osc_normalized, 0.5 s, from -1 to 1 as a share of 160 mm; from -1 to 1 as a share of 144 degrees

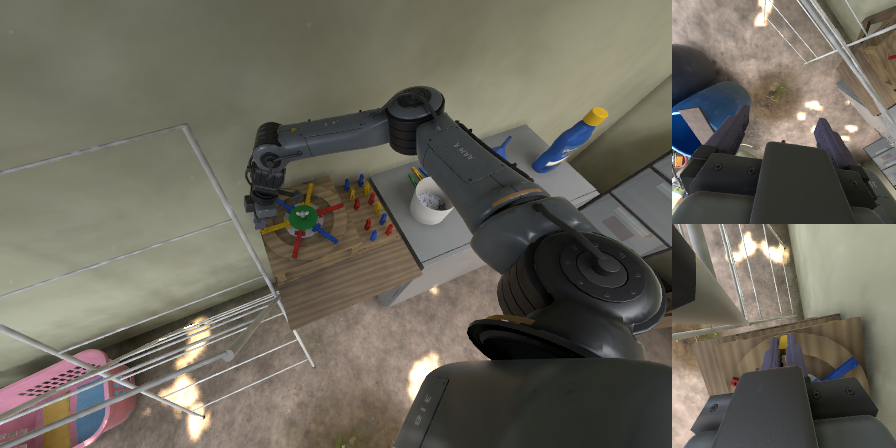R 592 -222 162, 19 28 -94, 83 -56 0, 11. L 320 250 554, 0 0 -100, 0 -100 0, 94. Base. Head -55 62. Camera 197 -53 833, 27 -39 -88, -82 -58 0

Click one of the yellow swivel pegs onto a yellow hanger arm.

[0.002, 0.001, 0.004, 0.000, 0.000, 0.000, 1.00, 0.000, 0.000, 0.000, 0.000, 0.000, 0.000, -1.00, 0.000, 0.000, 0.000, 0.000, 0.000]
